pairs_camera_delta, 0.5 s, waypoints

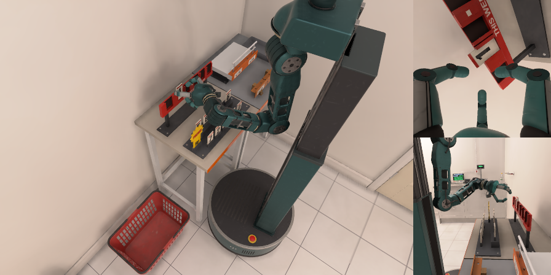R -100 -195 1208, -73 -21 66, -39 91 -14, 53, tips 0 -35 140, 30 17 140, -31 18 141. Base. Camera 1086, 3 -59 -81

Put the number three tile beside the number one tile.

position x=+0 y=+2 z=-11 rotation rx=-1.5 ry=+1.4 rz=-1.1 grip=-1 thumb thumb_x=+0 thumb_y=+0 thumb_z=+0 index index_x=+0 index_y=+0 index_z=+0 middle middle_x=+0 middle_y=+0 middle_z=+0 | base forward=+0 left=+0 turn_left=+0.0
